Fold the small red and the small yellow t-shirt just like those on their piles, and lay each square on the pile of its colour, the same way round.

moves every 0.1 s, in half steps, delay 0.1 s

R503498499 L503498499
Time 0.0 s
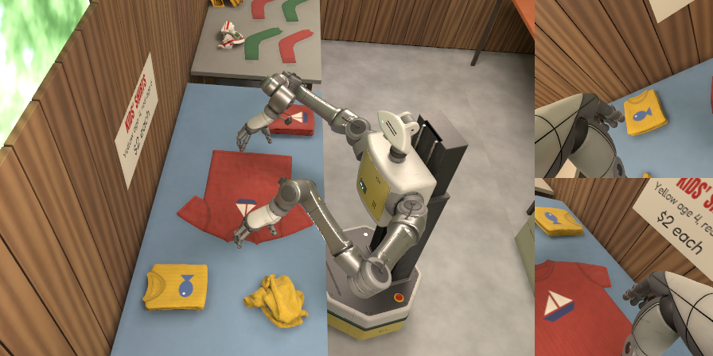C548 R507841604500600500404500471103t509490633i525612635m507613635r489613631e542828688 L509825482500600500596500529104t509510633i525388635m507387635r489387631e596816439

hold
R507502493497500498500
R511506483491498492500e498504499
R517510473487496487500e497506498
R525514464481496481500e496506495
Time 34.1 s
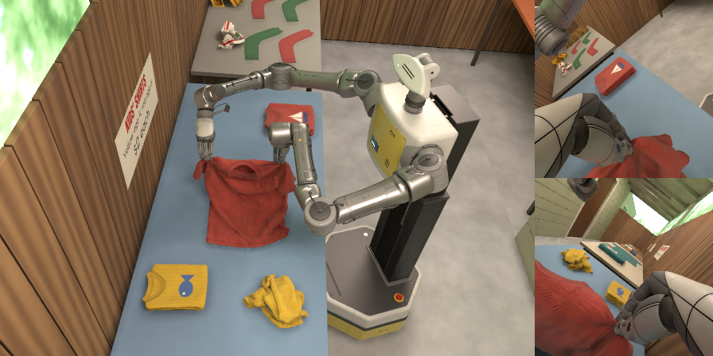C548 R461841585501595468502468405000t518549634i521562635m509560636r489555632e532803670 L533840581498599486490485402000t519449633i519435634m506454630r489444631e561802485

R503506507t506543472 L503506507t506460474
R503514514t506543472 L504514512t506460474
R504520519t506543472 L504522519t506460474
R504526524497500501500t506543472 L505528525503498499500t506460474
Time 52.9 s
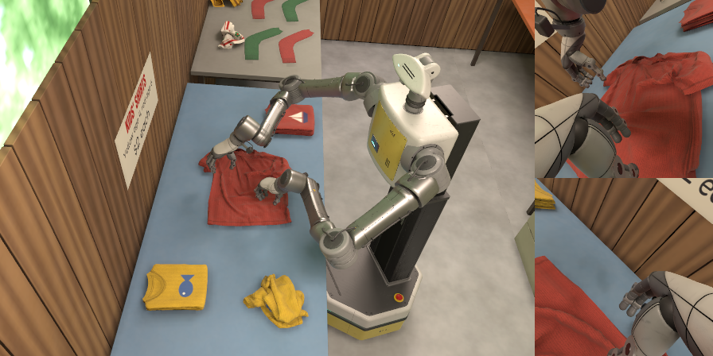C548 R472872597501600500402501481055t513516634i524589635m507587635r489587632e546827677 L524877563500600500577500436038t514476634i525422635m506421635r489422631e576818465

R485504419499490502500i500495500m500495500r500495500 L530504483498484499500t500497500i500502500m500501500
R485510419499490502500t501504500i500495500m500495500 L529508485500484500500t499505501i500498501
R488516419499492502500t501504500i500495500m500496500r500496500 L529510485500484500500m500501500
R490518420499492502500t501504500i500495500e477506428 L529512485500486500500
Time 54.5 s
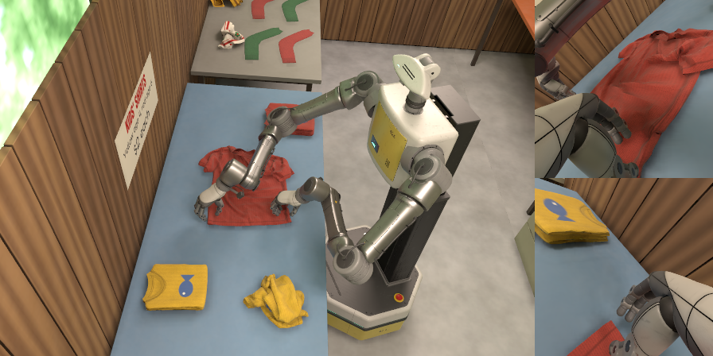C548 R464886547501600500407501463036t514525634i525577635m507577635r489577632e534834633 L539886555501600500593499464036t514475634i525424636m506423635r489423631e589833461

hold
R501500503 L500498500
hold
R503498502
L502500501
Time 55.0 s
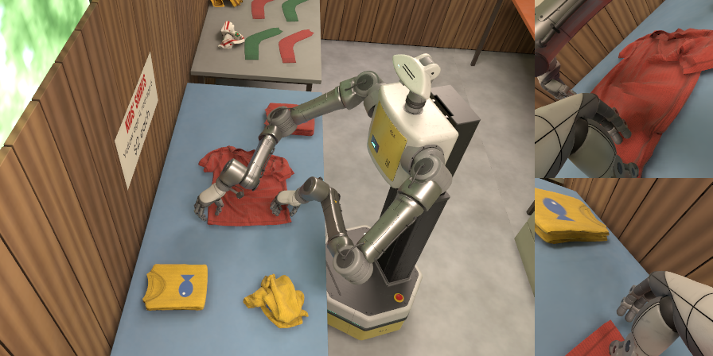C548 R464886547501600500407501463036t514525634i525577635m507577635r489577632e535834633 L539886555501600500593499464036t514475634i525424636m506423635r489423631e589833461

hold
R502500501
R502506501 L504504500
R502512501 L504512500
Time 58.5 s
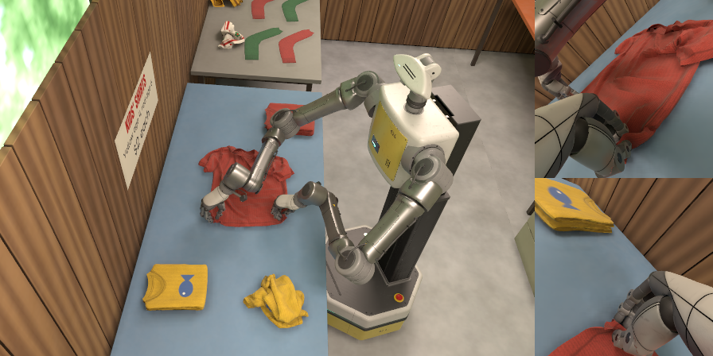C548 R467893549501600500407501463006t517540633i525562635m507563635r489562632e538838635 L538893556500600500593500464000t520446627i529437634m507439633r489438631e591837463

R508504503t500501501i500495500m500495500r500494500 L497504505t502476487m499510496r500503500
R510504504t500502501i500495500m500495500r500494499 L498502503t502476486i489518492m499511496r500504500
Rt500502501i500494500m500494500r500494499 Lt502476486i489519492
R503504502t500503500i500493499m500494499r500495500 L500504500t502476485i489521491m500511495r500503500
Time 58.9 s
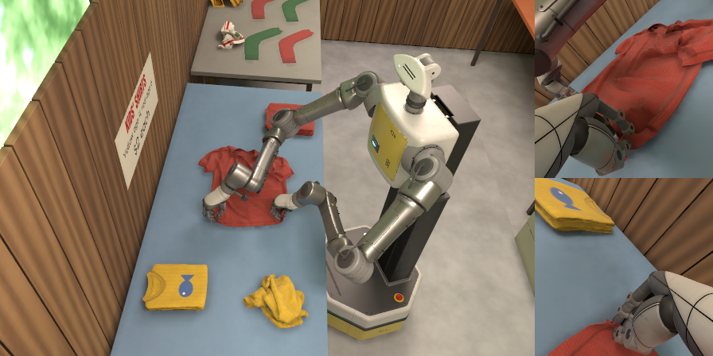C548 R468893550500600500407500463001t517542635i526560637m507559636r489555631e538838635 L537893557500600500593500464000t520444627i531438634m506440634r489441631e590837464

Rt501505500i499491498m500493499 Lt502475485i490523490m500512495
Rt501511496i498490496m499494497 Lt503474484r500502500
Rt503529487i495480492m499489494 Lt503474484i490523489
Rt506545475i492472486m498483491 Lt503474483i490524488m500513494
Rt507548471i493469484m498482490 Lt503473483r500501500
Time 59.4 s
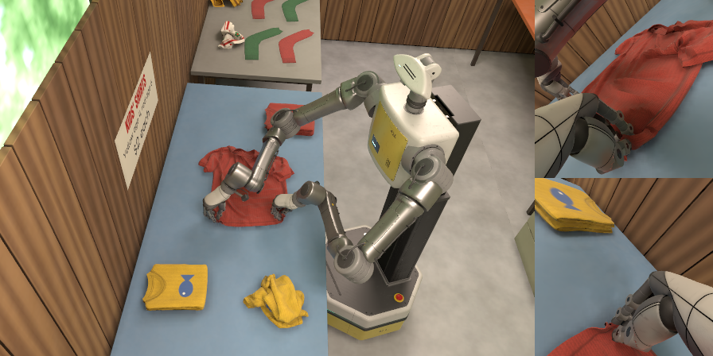C548 R468893550500600500407500463000t517542635i525557637m507558637r489552632e538838635 L537893557500600500593500464000t520444628i530438635m506440634r489444631e590837464

Rt507548472 Lt503473483
R502504501t507548472 L500504500t503473483i490525488
R501496503t507548472 L500498500t503473483
R501488503500498500500t507548471 L500488500t503473483
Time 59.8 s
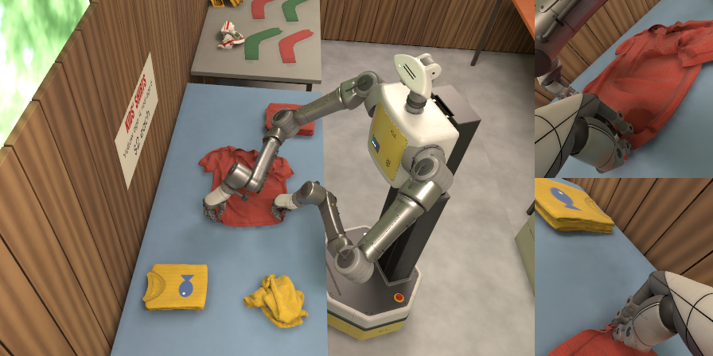C548 R468893550501600500407501463000t517542635i525556636m510558637r489552632e538838635 L537893557500600500593500464000t520444628i530438635m507440635r489445631e590837464

R500474504t507548471 L501476503t503473483i490526488r500501500
R500460507t507548471 L504464505499502502500t503473482m498514493
R501452510t507548471 L505454510t503473482i490528487
R499450513t507548471 L502450511500502500500t503473482
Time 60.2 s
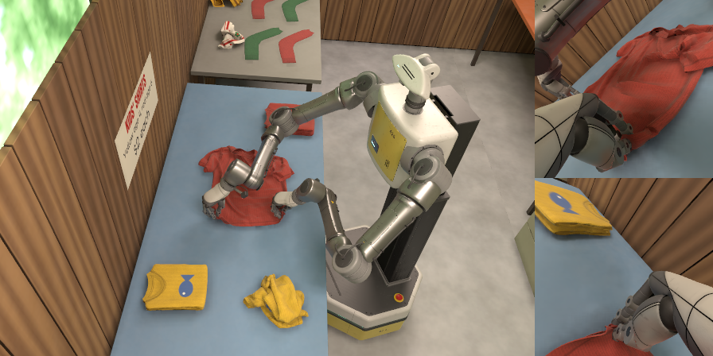C548 R468888551501600500407501463000t517542635i525556636m510558637r489551632e537837637 L537889557500600500593500464000t520444629i530436636m507440635r489445631e589836463

R496450517t507548471 L503450514500504500500t503473482e475468503
R497450519t507548471 L502450515500506500500t503473482
R499452523t507548471 L502452520500506500500t503473482i492531485
R498454525500502500500t507548471 L502452523500506500500t503473482
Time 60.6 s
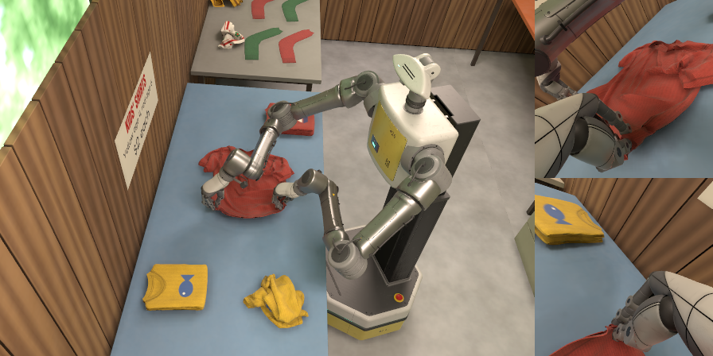C548 R467878554500600500407500463000t517542635i525556636m510558637r489551632e535832641 L537878560500600500592500461000t520443629i528435637m504444634r489446631e584830464

R499454528t507548471e489474521 L502454523500506500500t503473482
R500456531502502501500t507548471 L501456524500508500500t503473482
R498458532t507548471 L502458527500508500500t503473482
R499460535500502500500t507548471 L502460530500510500500t503473482
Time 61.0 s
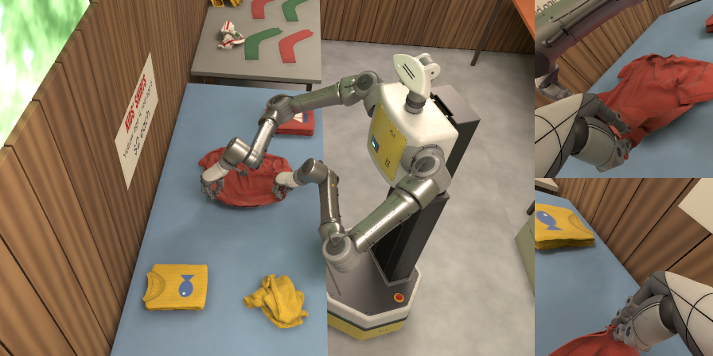C548 R466867561500600500407500464000t517542635i525556636m510558637r489551632e533826649 L537867566500600500590500456000t520443629i527434637m504444634r489446631e577823468

R501460536500504500500t507548471 L502462530500510500500t503473482
R501464536t507548471 L501464532500510500500t503473482e473470521
R500464538501504498500t507548471 L503466533500510500500t503473482
R500466540t507548471 L500466533500512500500t503473482
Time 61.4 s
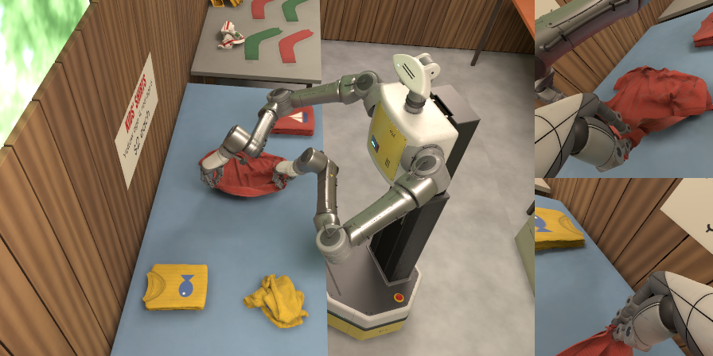C548 R465860568500600500406500466000t517542635i525556636m510558637r489551632e533824654 L537860572500600500587500450000t520443629i527434637m504444634r489446631e572819472

R499468542500504500500t507548471 L500468533500512500500t503473482
R502472542500504500500t507548471 L502470534500510500500t503473482
R501476536500504500500t507548471 L503476533500510500500t503473482
R501480532t507548471 L502480527500510500500t503473482
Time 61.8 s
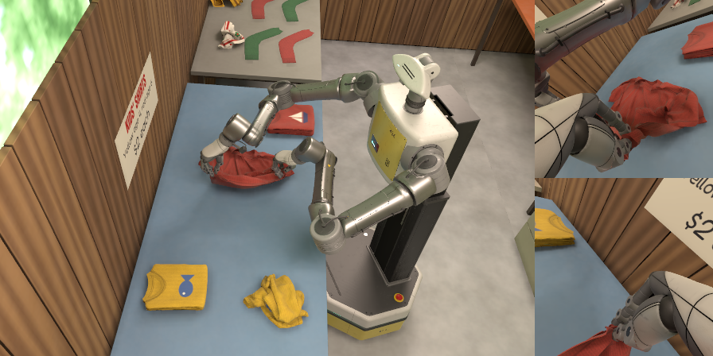C548 R465852579500600500405500469000t517542635i525556636m510558637r489551632e534820663 L536853581500600499582499442000t520443629i527434637m504444634r489446631e566813479

R502486523501502498500t507548471 L501484517502506501500t503473482
R502488515t507548471 L502488511502504501500t503473482
R503492507502502501500t507548471 L504494505t503473482
Rt507548471 Lt503473482
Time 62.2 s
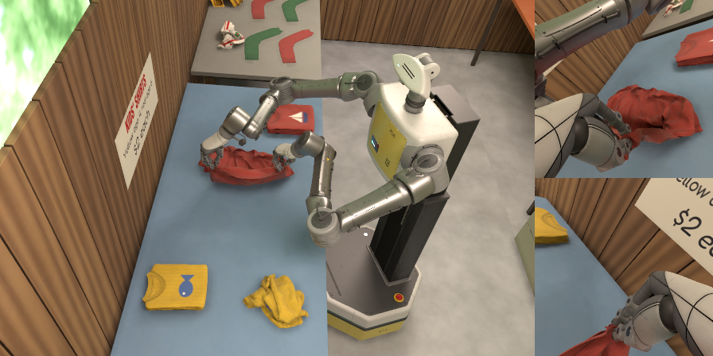C548 R465850583501600500405501470000t517542635i525556636m510558637r489551632e535818665 L536850584500600499579500439000t520443629i527434637m504444634r489446631e565811481

Rt507548471 Lt503473482
Rt507548471 Lt503473482
Rt507548471 Lt503473482
Rt507548471 Lt503473482
R502498497t507548471 Lt503473482
Rt507548471 Lt503473482
Rt507548471 Lt503473482
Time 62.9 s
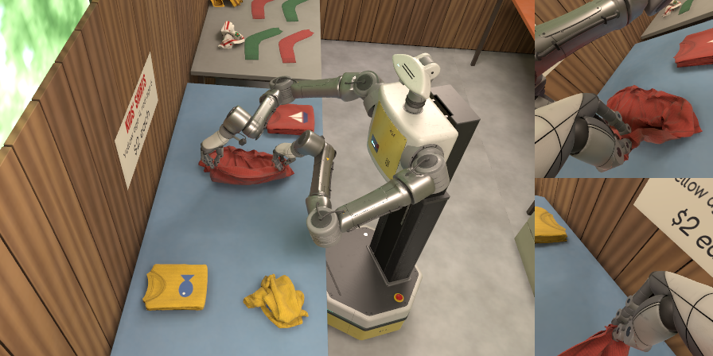C548 R465850584500600500404500471000t517542635i525556636m510558637r489551632e535818665 L536850585500600499579500438000t520443629i527434637m504444634r489446631e565811481

R504496498t507548471 Lt503473482
Rt507548471 L504498498t503473482
Rt507548471 Lt503473482
Rt507548471 Lt503473482
Rt507548471 Lt503473482
Rt507548471 Lt503473482
R502494504t507548471 L502494504500502500500t503473482
R502488511t507548471 L504488509t503473482
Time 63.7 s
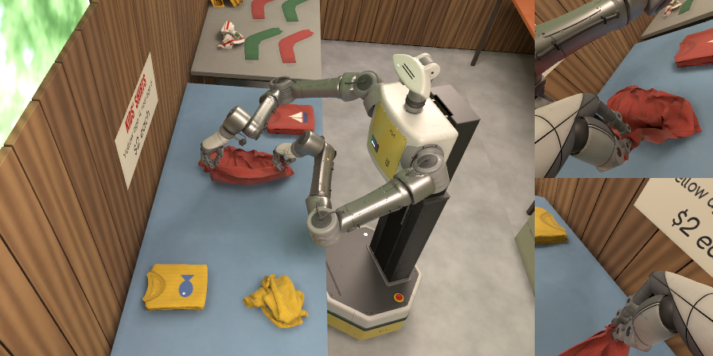C548 R465850584500600501404500471000t517542635i525556636m510558637r489551632e535818666 L536850585500600499578500438000t520443629i527434637m504444634r489446631e564811481

R500482522t507548471e501484517 L504482517500504500500t503473482
R500474531t507548471 L504476524500506500500t503473482
R501466536t507548471 L504468531500506500500t503473482
R499460542t507548471 L505460537500506500500t503473482
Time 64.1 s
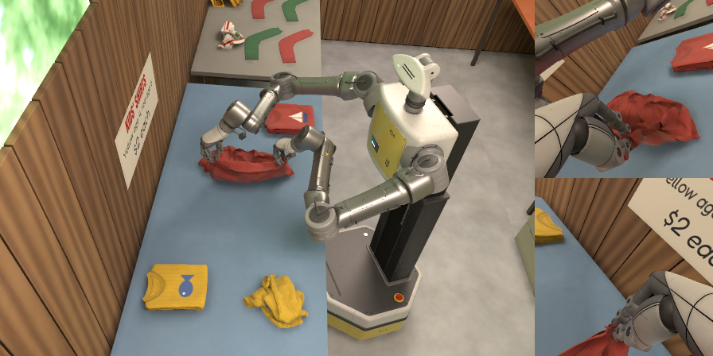C548 R464845590500600500404500471000t517542635i525555636m510558637r489551632e536814671 L536845590500600499576499435000t520443629i527434637m504444634r489446631e561807486

R497456546500498500500t507548471 L506456539500508500500t503473482
R499454547t507548471 L506454539502508501500t503473482e481462533
R500452545t507548471 L504452538502508501500t503473482
R498452544t507548471 L505452537500508500500t503473482
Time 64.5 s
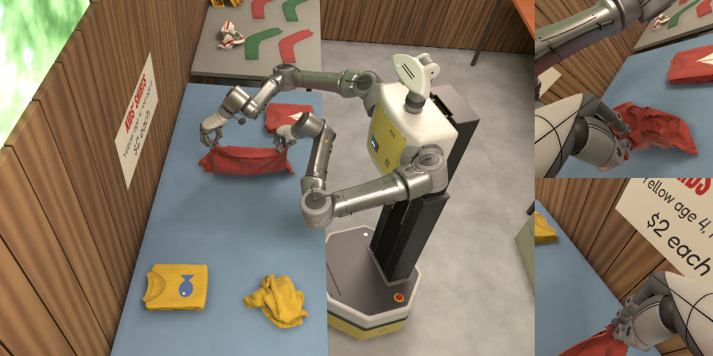C548 R463835601500600500405500470000t517542635i525555636m510558637r489551632e538808678 L537835599500600499572500431000t520443629i527434637m504444634r489446631e557799494

R499450542t507548471 L503452535500508500500t503473482
R500448540500498500500t507548471 L503452535500508500500t503473482
R499448539t507548471 L505448534502508501500t503473482
R500446538t507548471 L506448532502506501500t503473482
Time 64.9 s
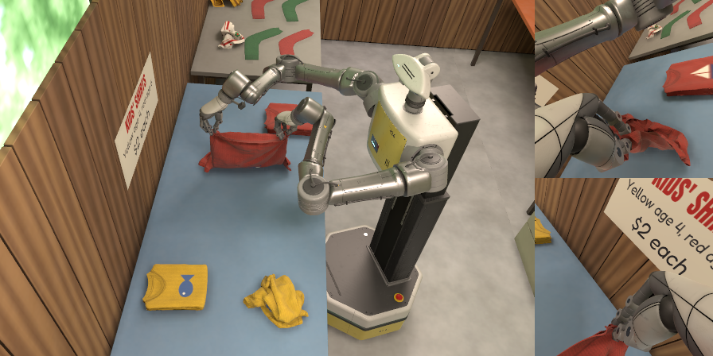C548 R463826609500600500405500469000t517542635i525555636m510558637r489551632e539803683 L537826606500600499568499427000t520443629i527434637m504444634r489446631e555793499

R501444536500498500500t507548471 L504446531501506498500t503473482
R500442533t507548471 L504444531501506498500t503473482m501510495
R500444533t507548471 L505444529502506501500t503473482
R500442531t507548471 L504442527502506501500t503473482
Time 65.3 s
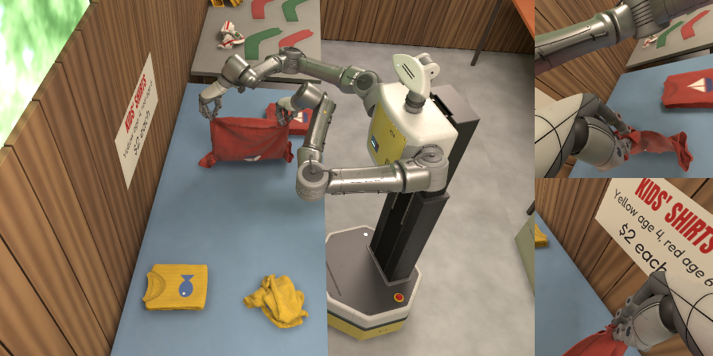C548 R462813618500600500405500468000t517542635i525555636m510558637r489551632e542794688 L537813615500600499564499424000t520443629i527434637m505444634r489446631e553783508

R502440527500498500500t507548471 L504442527500506500500t503473482
R502438527t507548471 L505442525500506500500t503473482
R501440524t507548471e499466502 L504440524500506500500t503473482
R502438523502498501500t507548471e499464502 L504438524502506501500t503473482
